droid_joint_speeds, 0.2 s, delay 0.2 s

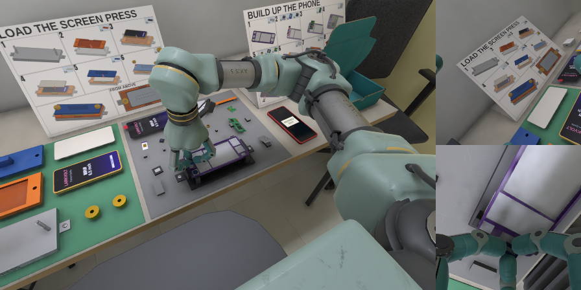R joints 81 33 -76 121 -137 127 42, 408 -119 853, 0 0 -100, -100 1 0, 8, tips 0 -11 132, 12 6 132, -11 6 132. L joints 22 83 -19 126 -75 11 -115, 503 277 1046, 75 -66 -6, -66 -75 -1, 142, tips 0 82 147, 71 -41 147, -71 -41 147. Torso joints 251. Base. Head -27 49. Camera 94 -34 1284, 58 -30 -76, -45 -89 0

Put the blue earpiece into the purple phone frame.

[0.00, 0.00, 0.00, 0.00, 0.00, 0.00, 0.00, 1.00, 0.000, 0.000, 0.000, 0.000, 0.000, 0.000, 0.000, 0.000, 0.000, 0.00, 0.00, 0.00, 0.00, 0.00, 0.00, 0.00, 0.00, 0.000, 0.000, 0.000, 0.000, 0.000, 0.000, 0.000, 0.000, 0.000, 0.000, 0.000, 0.000, 0.00, 0.00, 0.00]
